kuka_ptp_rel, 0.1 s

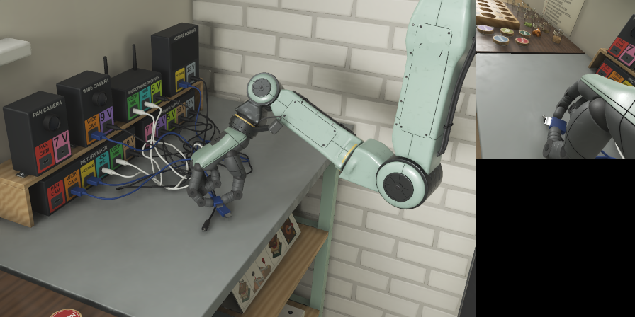R joints 11 -5 116 37 -95 -38, 448 75 49, -17 19 -97, 76 65 -1, 6, tips 23 38 128, 26 72 131, 8 55 75, -14 52 67. Torso joints 693. Base. Camera -47 1004 707, 39 -80 -46, -90 -45 2

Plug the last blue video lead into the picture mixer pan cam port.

PTP_REL {A1 -3.27, A2 -0.58, A3 0.95, A4 -3.10, A5 3.55, A6 5.83}
GRIP(0.0)
SET_thumb({thumb_x 1.0, thumb_y 3.1, thumb_z -2.1})
SET_index({index_x 0.9, index_y -2.1, index_z -2.0})
